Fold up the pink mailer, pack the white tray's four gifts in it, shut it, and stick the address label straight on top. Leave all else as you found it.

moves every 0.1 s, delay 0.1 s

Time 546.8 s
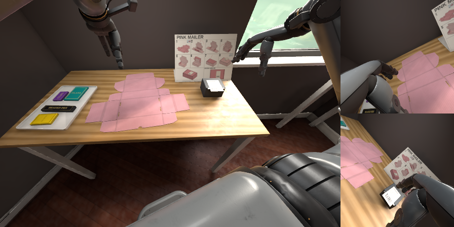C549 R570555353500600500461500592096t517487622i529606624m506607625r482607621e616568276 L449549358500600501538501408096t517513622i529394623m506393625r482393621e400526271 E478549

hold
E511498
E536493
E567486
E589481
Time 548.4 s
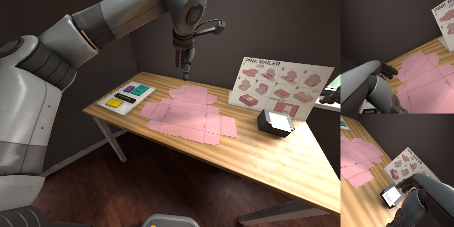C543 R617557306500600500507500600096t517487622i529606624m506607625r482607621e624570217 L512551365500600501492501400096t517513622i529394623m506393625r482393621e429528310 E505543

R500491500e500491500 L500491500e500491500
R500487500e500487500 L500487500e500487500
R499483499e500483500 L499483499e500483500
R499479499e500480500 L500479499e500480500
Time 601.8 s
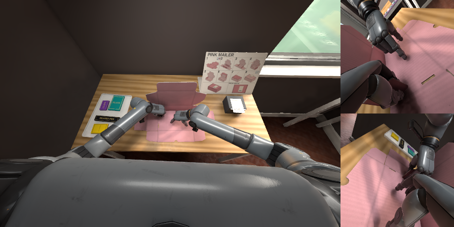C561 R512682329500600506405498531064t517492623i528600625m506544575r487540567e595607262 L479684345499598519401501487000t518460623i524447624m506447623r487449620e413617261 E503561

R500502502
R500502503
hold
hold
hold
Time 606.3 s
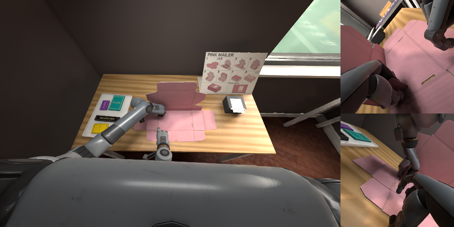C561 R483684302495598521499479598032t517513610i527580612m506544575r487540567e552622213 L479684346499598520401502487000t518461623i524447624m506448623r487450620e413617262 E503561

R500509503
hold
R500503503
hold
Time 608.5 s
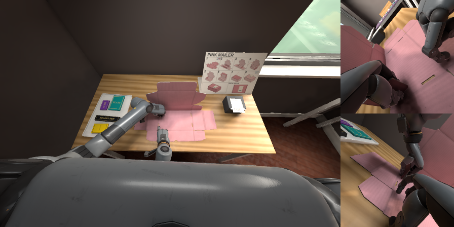C561 R482688307494598520499480598035t517511611i527580612m506544575r487540567e551623217 L479684346499598520401502487000t518461623i524447624m506448623r487450620e413617262 E503561

R501495509t500503499e506502507
R501492509t500504498e507502508
R500489510t500505498e505501507
R500486511t500506498e502501505
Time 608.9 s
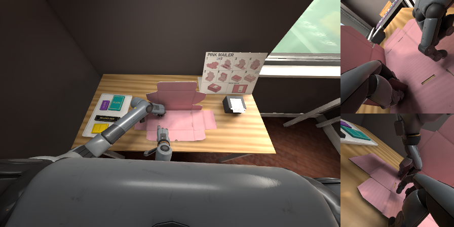C561 R483685307494598520499480598036t518510612i527580612m506544575r487540567e553624219 L479684346499598520401502487000t518461623i524447624m506448623r487450620e413617262 E503561

R500485513t499506497e501501504
R500484515t499507497e503502509
R500484517t499507496e506503515
R500486519t500508496e504503515 L498520498
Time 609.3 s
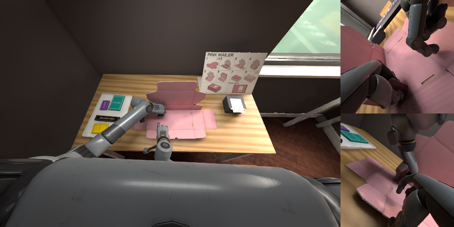C561 R482679309494598520499480598036t517510611i527580612m506544575r487540567e554624220 L479684347500598521401502487000t518461623i524447624m506448623r487450620e413617263 E503561

R501490518
R501500506t500507497 L498521498
R502509491501500500500
R506513484503500499500t500503499
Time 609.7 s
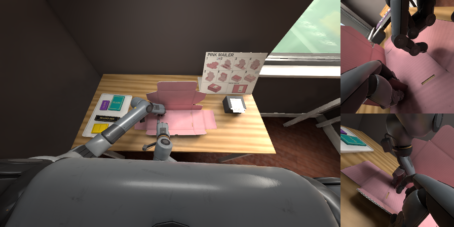C561 R483676310494598520499480598030t517516608i527580612m506544575r487540567e556625223 L479684347500598521401502487000t518461623i524447624m506448623r487450620e413617262 E503561

R511512484505500499500t500502500 L497520498
R518512488507501498500t500497502e516495486
R524511492509501498500t500495503e519494488
R526511494510501498500t500496502
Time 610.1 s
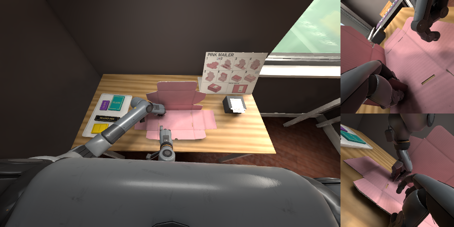C561 R488680304497596529499471596030t517516609i527580612m506544575r487540567e561623217 L479684347500598520401502487000t518461623i524447624m506448623r487450620e413617262 E503561

R525511496510500498500
R516507498506500499500t500499500
hold
R500502503
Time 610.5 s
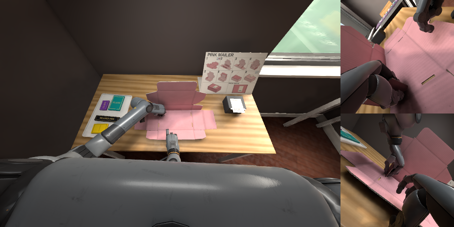C561 R497683302499591541499459591033t517513610i527580612m506544575r487540567e569621216 L479684347499598520401502487000t518461623i524447624m506448623r487450620e413617262 E503561

hold
R500502504500500500500
R502507507
R503511511
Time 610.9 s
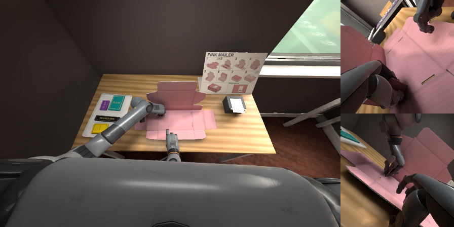C561 R497684302499591541499459591033t517513610i527580612m506544575r487540567e570621216 L479684347500598521401502487000t518461623i524447624m506448623r487450620e413617262 E503561

R502508515
R501503516
R500499516
R500493516
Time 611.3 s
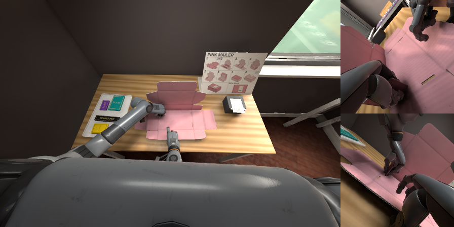C561 R498686307499591541499459591033t517513610i527580612m506544575r487540567e569622219 L479684347500598521401502487000t518461623i524447624m506448623r487450620e413617262 E503561

R500486517
R500481518
R501480521
R502481524
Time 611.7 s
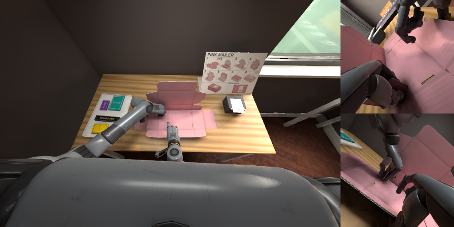C561 R498680313499591541499459591034t517512610i527580612m506544575r487540567e568623220 L479684347500598521401502487000t518461623i524447624m506448623r487450620e413617262 E503561

R503485527
R506490530
R508495532t500502500
R508500532500500499500
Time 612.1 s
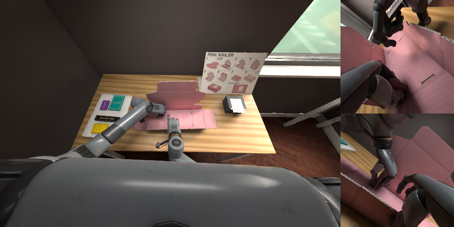C561 R499673323499591541499459591034t518511611i527580612m506544575r487540567e567624224 L479684347500598521401502487000t518461623i524447624m506448623r487450620e413617262 E503561

R508505532t499503499
R507510531t498503499e499503522
R505514529e498502523
R502515524t498502499
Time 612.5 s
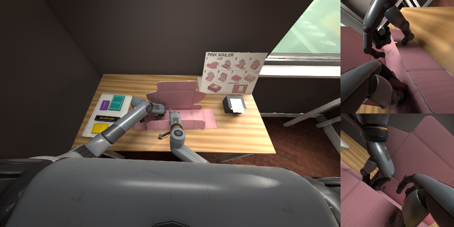C561 R502675335500591541499459591033t518513610i527580612m506544575r487540567e566625231 L479684347500598521401502487000t518461623i524447624m506448623r487450620e413617262 E503561

R501503506
R500491488
R497489477
R494490470t500501501
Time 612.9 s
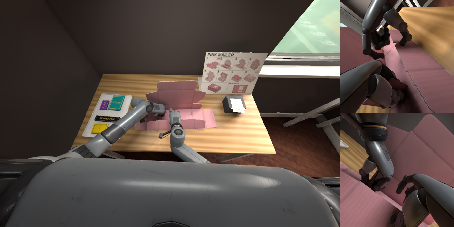C561 R501674333499591540499460591032t516514609i527580612m506544575r487540567e566625232 L479684347500598521401502487000t518461623i524447624m506448623r487450620e413617262 E503561

R493495468t500500501
R492499467
R493498468t501499500e505495480
R496495471e507495481
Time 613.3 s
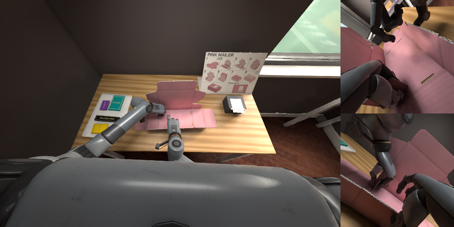C561 R498671318500591541499459591032t516514610i527580612m506544575r487540567e567623221 L479684347500598521401502487000t518460623i524447624m506448623r487450620e413617262 E503561

R498496483e504496488
R499499495
Rt500499500
hold
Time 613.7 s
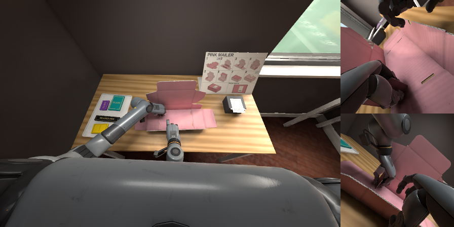C561 R498669311500591541499459591032t517513610i527580612m506544575r487540567e569622216 L479684347500598521401502487000t518461623i524447624m506448623r487450620e413617262 E503561

hold
hold
R513486523498492500500t500495507i500505507
R525470544497483499500t500491512i501510513e534496525
R530462553496479499500t500489512e547491542
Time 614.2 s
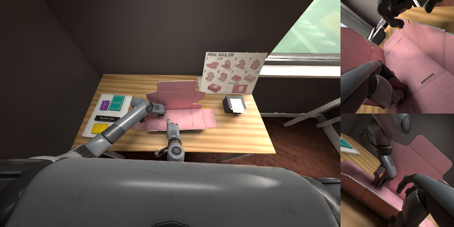C561 R500667314498592540495460592035t517511612i527582614m506544575r487540567e571621218 L480684347500598521401503487000t518460623i524447624m506448623r487450620e414617262 E503561

R529463552496480500500t500492506e551484553
R525465551497481500500i500503501e549476558
R520471551497484500500e541471558
R513483550498490500500e523477551
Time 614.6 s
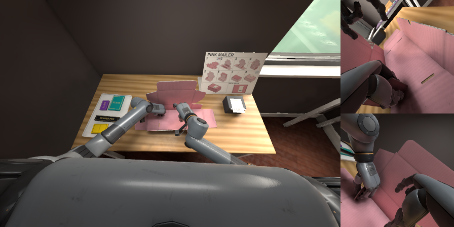C561 R511651335488593534467464587051t517500624i528591625m506544575r487540567e591615238 L479684347500598521401502487000t518460623i524447624m506448623r487450620e413617262 E503561

R506496549499496500500
R501506547499499500500
R500512547
R500519545
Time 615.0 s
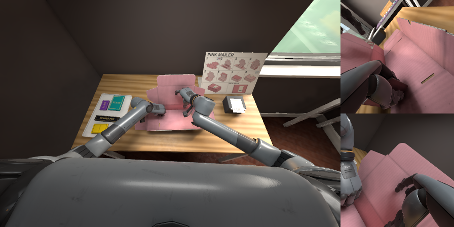C561 R514647355485594531458466584051t517500623i528591625m506544575r487540567e596608258 L479684347500598521401502487000t518460623i524447624m506448623r487450620e413617262 E503561

R503521538
R517507509i500504500
R532491479
R541485464499502500500
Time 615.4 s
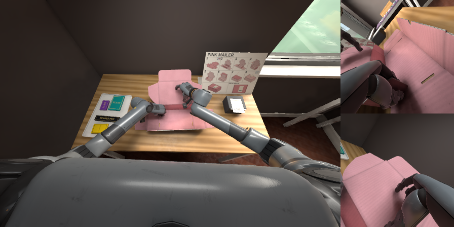C561 R515652368485594530458466584052t517500623i528592625m506544575r487540567e593608265 L479684347500598521401503487000t518460623i524447624m506448623r487450620e413617262 E503561

R544487464498503500500e538478462
R545499472495508499500e529481465 L497519497
R547511479493514498500i500499500e517488468
R549520483491517498500
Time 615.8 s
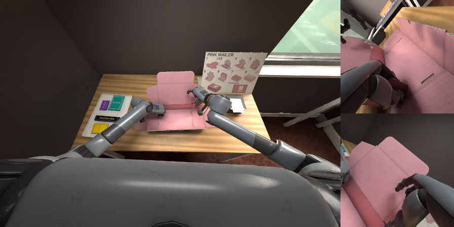C561 R532646353486594530461467586053t517500623i528594625m506544575r487540567e607600249 L479684347499598521401502487000t518461623i524447624m506448623r487450620e413617262 E503561

R551524484490519498500i500499500
R552526485490520497500i500499500
R548524487491519497500
R531516493494512498500
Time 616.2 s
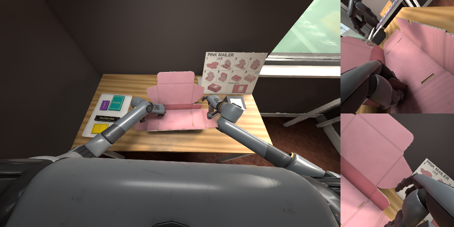C561 R557656344496598519487481597052t517500623i528593625m506544575r487540567e610598238 L479684347500598521401502487000t518460623i524447624m506448623r487450620e413617262 E503561

hold
R501502502499501499500
hold
hold
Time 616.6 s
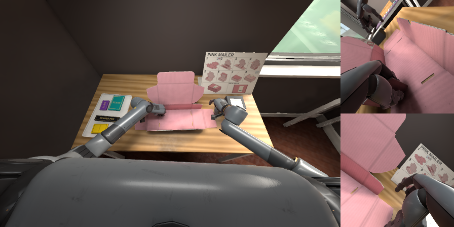C561 R565659341499599514498486599052t517500623i528593625m506544575r487540567e611597235 L479684347500598521401502487000t518460623i524447624m506448623r487450620e413617262 E503561

hold
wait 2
R499502502
hold
hold
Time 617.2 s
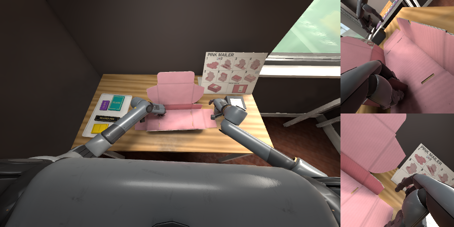C561 R565659341500599514498486599052t517500623i528593625m506544575r487540567e610597235 L479684347500598521401502487000t518460623i524447624m506448623r487450620e413617262 E503561

hold
R498510518
R495519533500499500500
R491525536e484515530 L497520497
R488527529500499500500e483515525
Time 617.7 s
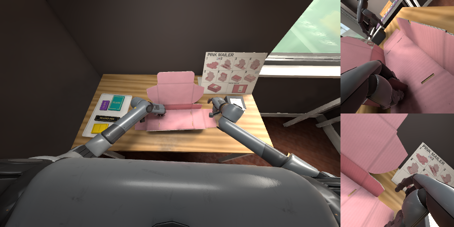C561 R564662346500599514498486599052t517500623i528593625m506544575r487540567e608601240 L479684347500598521401502487000t518460623i524447624m506448623r487450620e413617262 E503561

R483528516
R480527504
R484520493
R490513484
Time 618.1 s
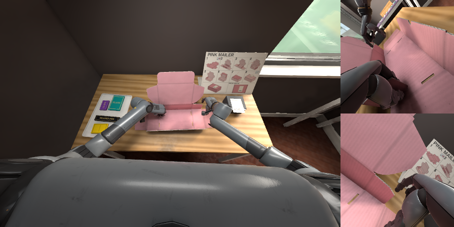C561 R557674354500599514497486599052t517500623i528593625m506544575r487540567e600608247 L479684347500598521401502487000t518460623i524447624m506448623r487450620e413617262 E503561

R493506478
R493502476501500500500
R489501477
R484501479501499500500
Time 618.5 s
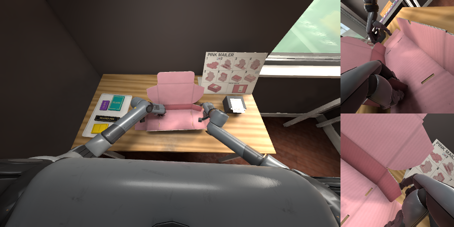C561 R554677345500599515497485599053t517500623i528593625m506544575r487540567e598610239 L479684347500598521401502487000t518461623i524447624m506448623r487450620e413617262 E503561

R479501482501500500500
R475501486502501501500
R472502492503502500500i500499500e483511490
R470503496505503500500e477513492
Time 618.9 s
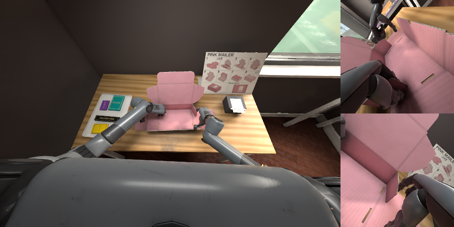C561 R545677337500598517498483598053t517500623i528594625m506544575r487540567e594613231 L479684347500598521401502487000t518461623i524447624m506448623r487450620e413617262 E503561

R468504501507504500500e470516492
R467505505508505500500i500499500e466517495
R470505511509506499500e466515501
R474506516508507499500e469512507
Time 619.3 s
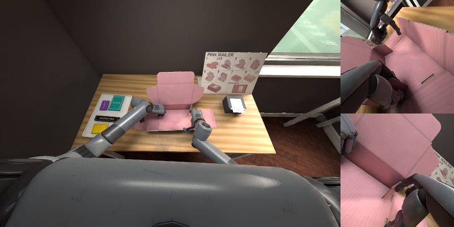C561 R533677336501596527505473596052t517500623i528593625m506544575r487540567e582619229 L479684347500598521401502487000t518461623i524447624m506448623r487450620e413617262 E503561

R479505521507505500500
R483504523505503500500
R490502517
R497500506
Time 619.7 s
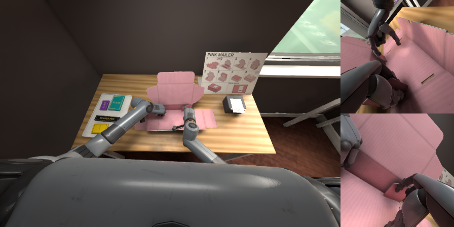C561 R524679344505593537512463592052t517500623i528592625m506544575r487540567e570624233 L479684347500598521401502487000t518461623i524447624m506448623r487450620e413617262 E503561

R504493490498498500500i500505500
R511483478496497500500
R515473478494496500500i500503500
R517466485493495501500e529488486
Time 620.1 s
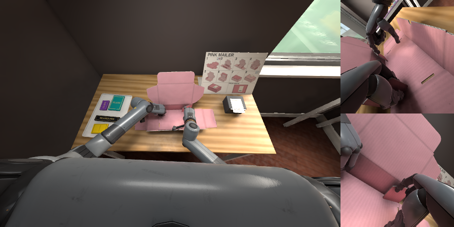C561 R525675339504594535511465593052t517499623i528593625m506544575r487540567e573623229 L480684347500598521401502487000t518460623i524447624m506448623r487450620e413617262 E503561

R517467490494492500500e534486493
R517472491495489500500i500499500
R514482489497484500500
R511492487499478500500
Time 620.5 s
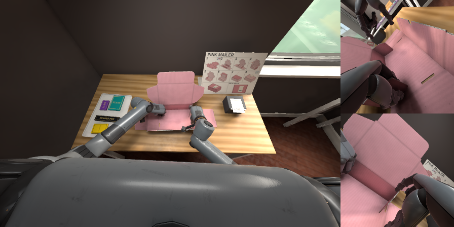C561 R532661332500596528500472596053t517499623i528594625m506544575r487540567e587617225 L479684347500598521401502487000t518460623i524447624m506448623r487450620e413617262 E503561

R510499485500475501500
R510501485500474501500
R509501485501473501500
R509501485501473501500
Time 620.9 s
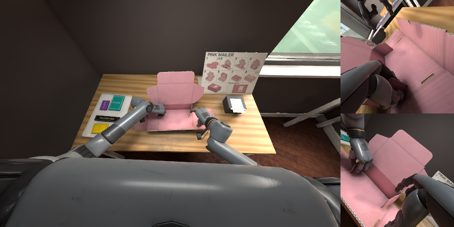C561 R536658326491596526471472592052t517499623i528593625m506544575r487540567e605602224 L479684347500598521401502487000t518461623i524447624m506448623r487450620e413617262 E503561

R509501485500473501500
R510501486500473501500
R510501486500473501500
R510501487500475501500
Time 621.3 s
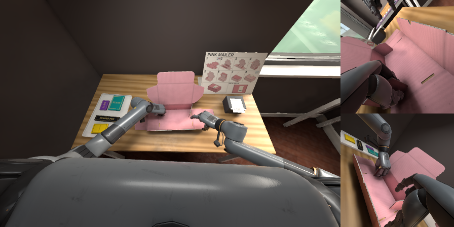C561 R539658318480595522434470569052t517500623i528593625m506544575r487540567e619583232 L479684347500598521401502487000t518461623i524447624m506448623r487450620e413617262 E503561

R508501494499485501500
R504502500499495501500
hold
hold
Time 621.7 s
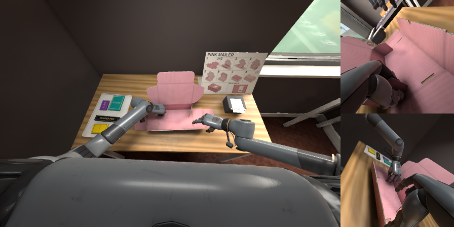C561 R542658313474595517421469552052t517500623i528593625m506544575r487540567e623572240 L479684347500598521401502487000t518461623i524447624m506448623r487450620e413617262 E503561

R499519503
R499537505
R500540508
R501531512500499500500
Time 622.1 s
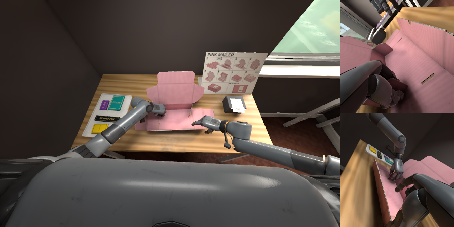C561 R542665314474595517420469552052t517500623i528593625m506544575r487540567e621578241 L479684347500598521401502487000t518460623i524447624m506448623r487450620e413617262 E503561

R501515517499496500500
R500501522499493500500
R497493525500488499500
R491490524500484499500
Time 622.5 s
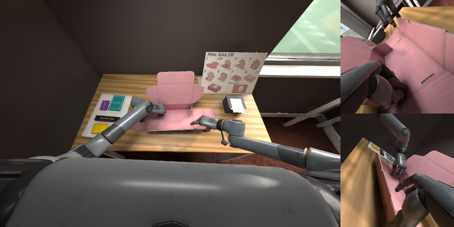C561 R542673319473595516419469549052t517500623i528593625m506544575r487540567e619581249 L479684347500598521401502487000t518461623i524447624m506448623r487450620e413617262 E503561

R485490522499483500500
R479491518499483500500
R474493512499484499500
R472496508499486498500t500503501
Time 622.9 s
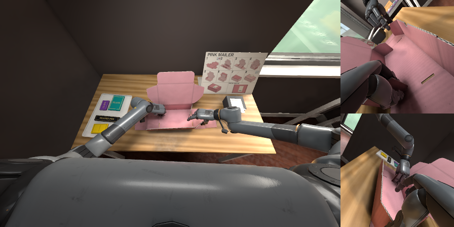C561 R536668327470595509409469526055t517497623i528593625m506544575r487540567e615576267 L479684347500598521401502487000t518461623i524447624m506448623r487450620e413617262 E503561

R471499503498489497500t500504501
R471503499498492495500
R472506494499494494500t500504501
R474508489500496494500
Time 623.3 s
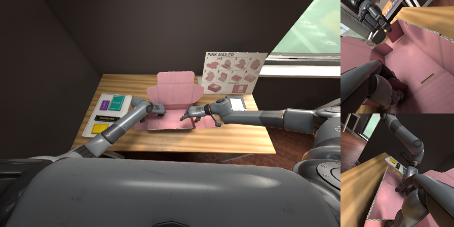C561 R524668328474596503404474511054t517498624i528593625m506544575r487540567e609574280 L479684347500598521401502487000t518461623i524447624m506448623r487450620e413617262 E503561

R477509485499497494500t500504500
R482509486499497496500
R500501502500500500500
R517492519500503505500
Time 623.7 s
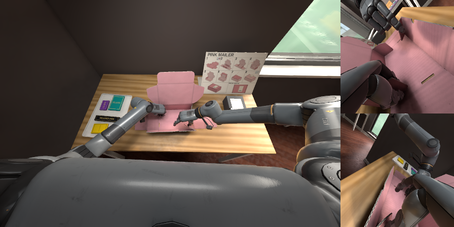C561 R515671321482598501402482506051t516501624i528593625m506544575r487540567e604573286 L479684347500598521401502487000t518460623i524447624m506448623r487450620e413617262 E503561

R529488525500505507500t501500500
R533489520500506508500t501499500
R535487513500508506500t500498500
R532485507500509504500t500498500
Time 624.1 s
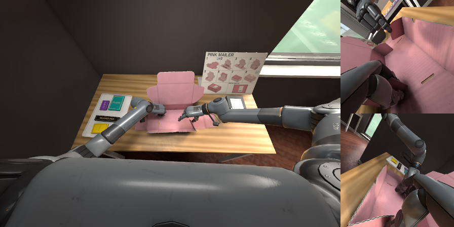C561 R524666329473596503404473512050t517502624i528593625m506544575r487540567e609573280 L479684347500598521401502487000t518461623i524447624m506448623r487450620e413617262 E503561

R520490504500506502500t500498500
R507498502500502501500
hold
R499502503
